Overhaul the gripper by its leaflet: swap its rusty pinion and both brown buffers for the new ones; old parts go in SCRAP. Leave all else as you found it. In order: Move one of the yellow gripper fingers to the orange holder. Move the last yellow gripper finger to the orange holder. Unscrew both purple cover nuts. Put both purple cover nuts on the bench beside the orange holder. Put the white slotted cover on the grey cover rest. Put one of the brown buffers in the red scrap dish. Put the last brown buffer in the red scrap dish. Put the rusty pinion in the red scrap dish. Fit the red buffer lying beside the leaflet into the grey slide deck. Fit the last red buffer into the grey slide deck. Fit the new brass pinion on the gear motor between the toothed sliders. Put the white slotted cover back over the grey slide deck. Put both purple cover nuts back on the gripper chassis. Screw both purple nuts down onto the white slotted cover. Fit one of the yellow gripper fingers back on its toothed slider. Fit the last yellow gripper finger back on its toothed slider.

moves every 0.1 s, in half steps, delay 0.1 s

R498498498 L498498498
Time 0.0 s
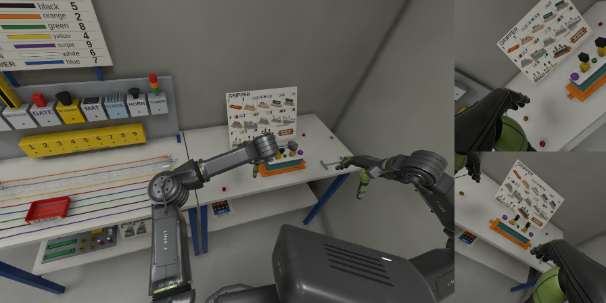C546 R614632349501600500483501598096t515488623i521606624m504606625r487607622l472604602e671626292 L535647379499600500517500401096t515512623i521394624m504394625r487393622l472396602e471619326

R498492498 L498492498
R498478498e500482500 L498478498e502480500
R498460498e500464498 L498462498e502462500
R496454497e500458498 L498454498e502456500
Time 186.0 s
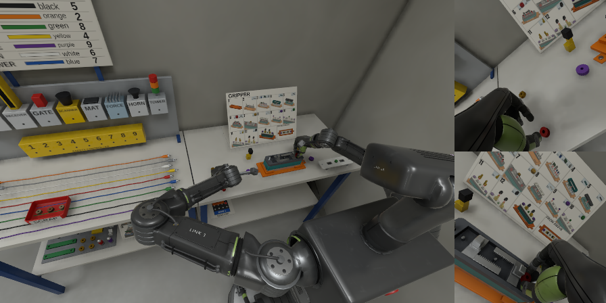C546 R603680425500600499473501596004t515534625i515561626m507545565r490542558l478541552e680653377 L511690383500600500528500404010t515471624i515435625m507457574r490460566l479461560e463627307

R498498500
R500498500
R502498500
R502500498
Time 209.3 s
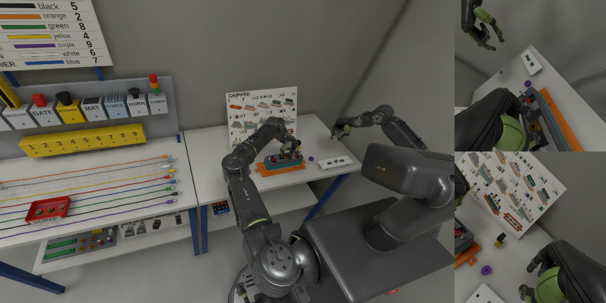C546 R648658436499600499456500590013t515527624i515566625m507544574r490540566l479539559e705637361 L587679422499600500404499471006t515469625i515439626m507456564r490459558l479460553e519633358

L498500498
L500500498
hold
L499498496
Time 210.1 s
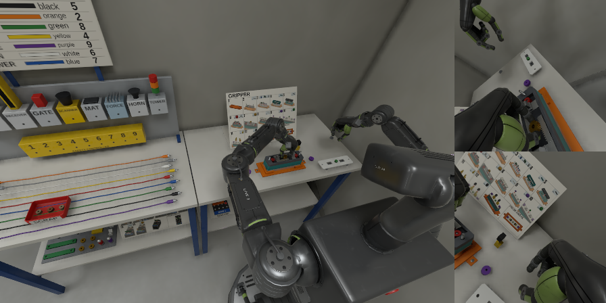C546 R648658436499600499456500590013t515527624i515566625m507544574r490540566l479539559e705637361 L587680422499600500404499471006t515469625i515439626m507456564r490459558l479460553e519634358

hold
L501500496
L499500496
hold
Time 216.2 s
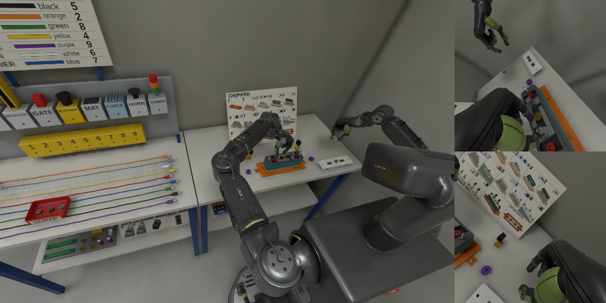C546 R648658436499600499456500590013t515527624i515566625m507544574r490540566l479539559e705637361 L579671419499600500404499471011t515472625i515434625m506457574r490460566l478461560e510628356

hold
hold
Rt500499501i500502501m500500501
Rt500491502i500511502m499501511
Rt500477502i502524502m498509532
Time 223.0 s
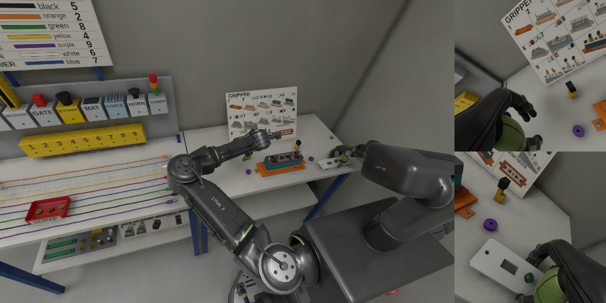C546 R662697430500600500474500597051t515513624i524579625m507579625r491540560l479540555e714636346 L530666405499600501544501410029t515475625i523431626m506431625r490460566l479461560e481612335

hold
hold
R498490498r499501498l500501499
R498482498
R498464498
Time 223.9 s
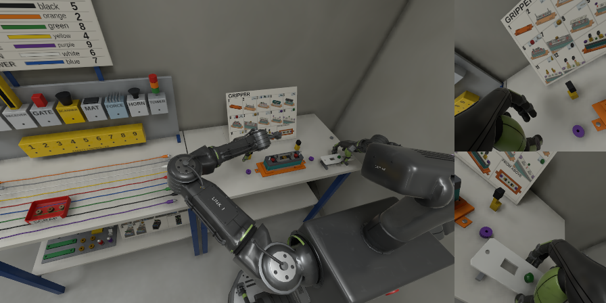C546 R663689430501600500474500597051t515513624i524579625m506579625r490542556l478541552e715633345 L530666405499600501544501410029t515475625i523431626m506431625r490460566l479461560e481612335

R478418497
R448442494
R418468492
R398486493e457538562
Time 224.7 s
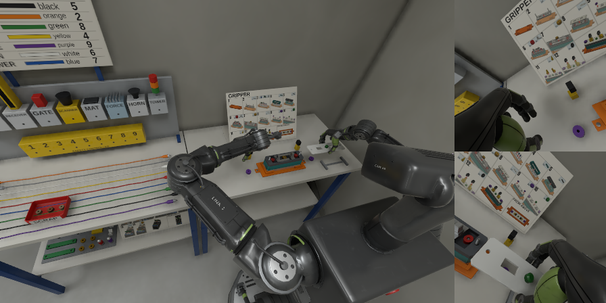C546 R634669428501600500474500597051t515513624i524579625m506579625r490542556l478541551e701643363 L529666405499600501545501410029t515475625i523431626m506431625r490460566l479461560e481612335

R386498489
R391500488
R397502487
R413506485e428508536
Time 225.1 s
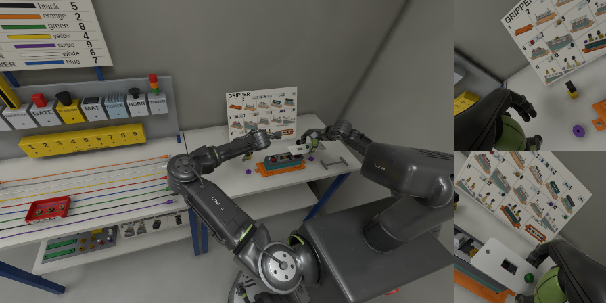C546 R610670426500600500473500596051t515513624i524579625m506579625r490542556l478541551e683649377 L529666405499600501545501410029t515475625i523431626m506431625r490460566l479461560e481612335

R432508484e446506524
R455506487
R475504490
R489500494
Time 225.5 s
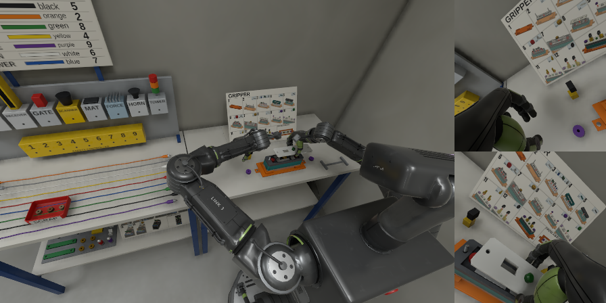C546 R594672423501600500473500596051t515513624i524579625m506579625r490542556l478541551e670651382 L529666405499600501545501410029t515475625i523431626m506431625r490460566l479461560e481612335

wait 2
R500498498
hold
R492500497
R483502493500498502500
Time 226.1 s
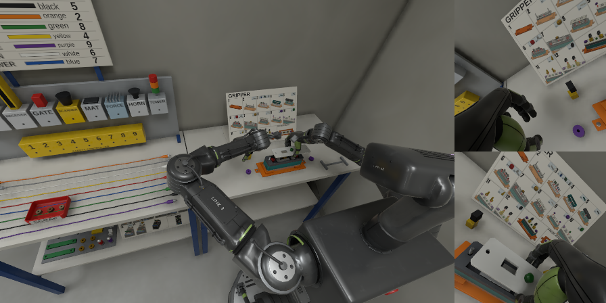C546 R593672423500600500473500596051t515513624i524579625m506579625r490542556l478541551e669651383 L529666405499600501545501410029t515475625i523431626m506431625r490460566l479461560e481612335

R473506490
R471510490502498502500
R479510491
R493506495
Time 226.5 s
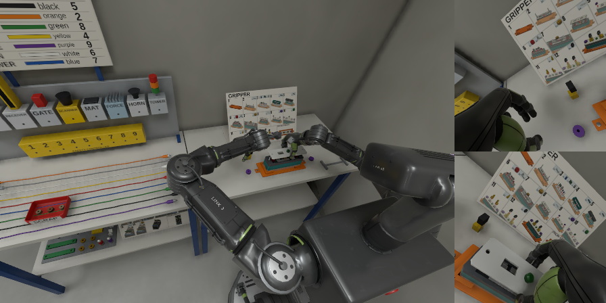C546 R588674421499600500472500596051t515513624i524579625m506579625r490542556l478541551e666653383 L529666405499600501545501410029t515475625i523431626m506431625r490460566l479461560e481612335

hold
hold
hold
R500498498
R500500498
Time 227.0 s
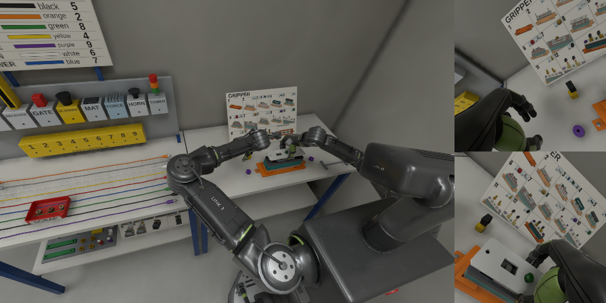C546 R587675421499600500472499596051t515513624i524579625m506579625r490542556l478541551e665653383 L529666405499600501544501410029t515475625i523431626m506431625r490460566l479461560e481612335

R500502498
R500502500
R500502500
R500502498
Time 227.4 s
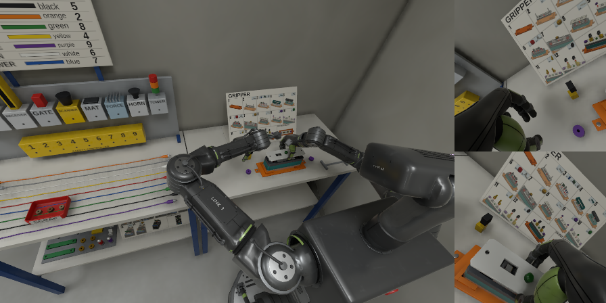C546 R587676421499600500472499596051t515513624i524579625m506579625r490542556l478541551e665654383 L529666405499600501544501410029t515475625i523431626m506431625r490460566l479461560e481612335

hold
R501500496
hold
hold
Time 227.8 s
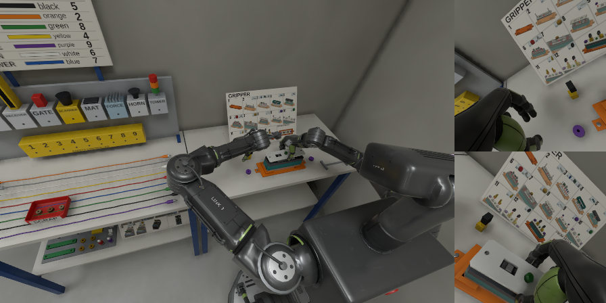C546 R587677421499600500472499596051t515513624i524579625m506579625r490542556l478541551e665654383 L529666405499600501545501410029t515475625i523431626m506431625r490460566l479461560e481612335

R500498498
hold
R500500500
hold
R500500498
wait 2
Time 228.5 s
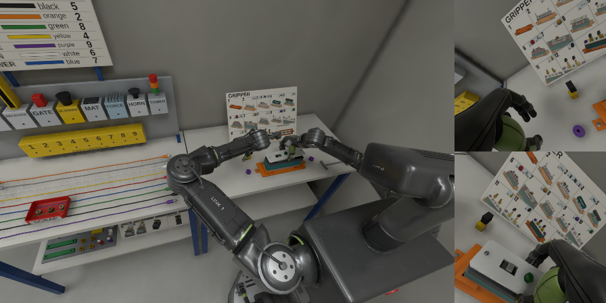C546 R587677421499600500472499596051t516513624i524579625m506579625r490542556l478541551e665654383 L529666405499600501545501410029t515475625i523431626m506431625r490460566l479461560e481612335

hold
R500492498500500502500
R500486498497500506500
R502480498499502508500
R504480499499502506500
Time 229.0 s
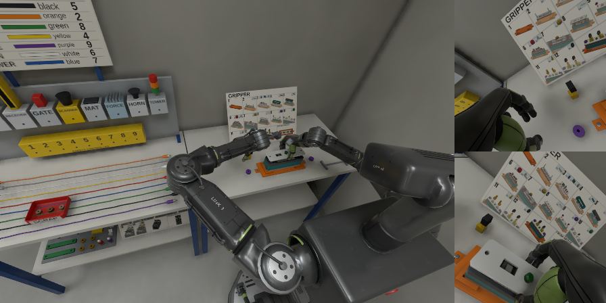C546 R587675421496600499472500596051t516513624i524579625m506579625r490542556l478541551e666654383 L529666405499600501544501410029t515475625i523431626m506431625r490460566l479461560e481612335

R508486499500502498500
R510490501501502490500
hold
hold
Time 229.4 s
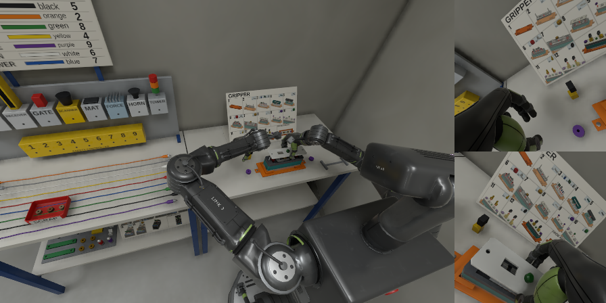C546 R588673421499600500473500596051t516513624i524579625m506579625r490542556l478541551e666653383 L529666405499600501545501410029t515475625i523431626m506431625r490460566l479461560e481612335

hold
hold
R501502496
R500506498
R500508498
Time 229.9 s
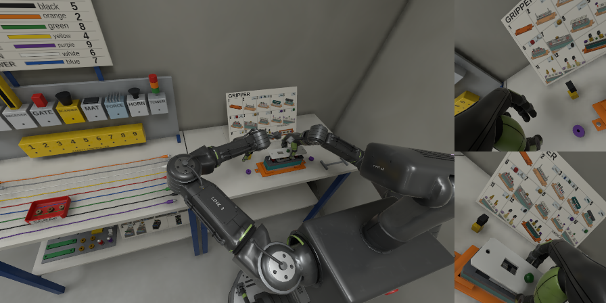C546 R588673421499600500473500596051t516513624i524579625m506579625r490542556l478541551e666653383 L529666405499600501545501410029t515475625i523431626m506431625r490460566l479461560e481612335

R500508498
R500508498
R500508498
hold
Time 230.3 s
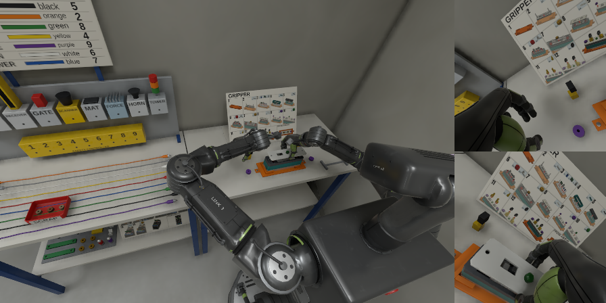C546 R588676421499600500473500596051t516513624i524579625m506579625r490542556l478541551e666654383 L529666405499600501544501410029t515475625i523431626m506431625r490460566l479461560e481612335

R500498498
hold
hold
hold
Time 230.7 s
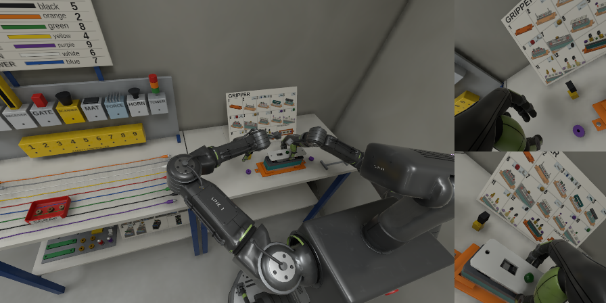C546 R588676421499600500473500596051t516513624i524578625m506579625r490542556l478541551e666654383 L529666405499600501545501410029t515475625i523431626m506431625r490460566l479461560e481612335

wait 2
R500494498
R500492498i499488499m500488496r500501499
R500488498
R500488498
hold
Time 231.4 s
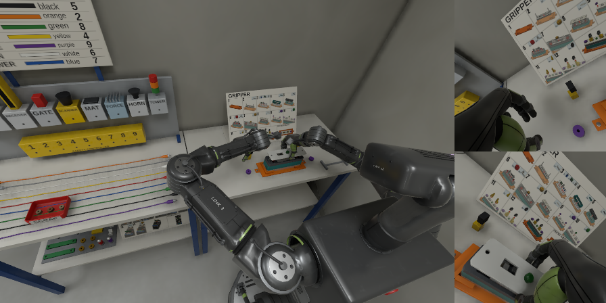C546 R588675421499600500473500596051t516513624i524578625m506579625r490543556l478541551e666654383 L529666405499600501544501410029t515475625i523431626m506431625r490460566l479461560e481612335

hold
hold
R496498497
R495498495
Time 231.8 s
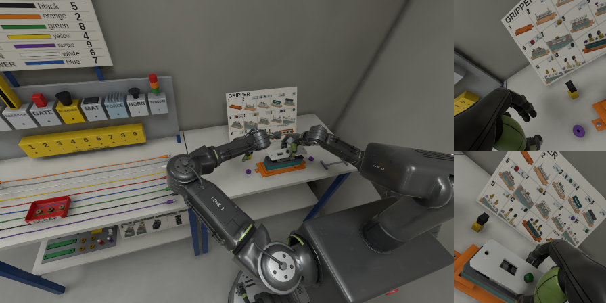C546 R588674421499600500473500596051t516513624i524578626m506579625r490543556l478541551e666653383 L529666405499600501544501410029t515475625i523431626m506431625r490460566l479461560e481612335

R493498495
R493498495502498500500
hold
hold
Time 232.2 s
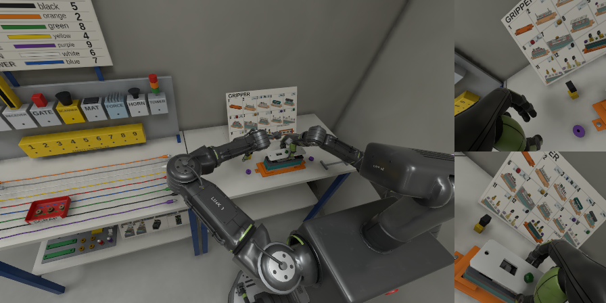C546 R587674421499600501473499596051t516513624i524578626m506579625r490543556l478541551e665654383 L529666405499600501545501410029t515475625i523431626m506431625r490460566l479461560e481612335

hold
R500500498
R500502500500502500500
R500502500
R500502500
R500502500
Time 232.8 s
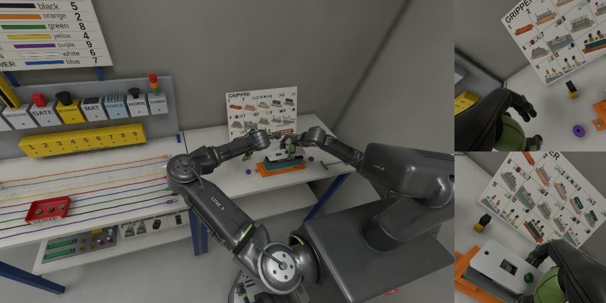C546 R587675421499600500473499596051t516513624i524578626m506579625r490543556l478541551e665654383 L529666405499600501545501410029t515475625i523431626m506431625r490460566l479461560e481612335

R500502498
hold
R501500496
hold
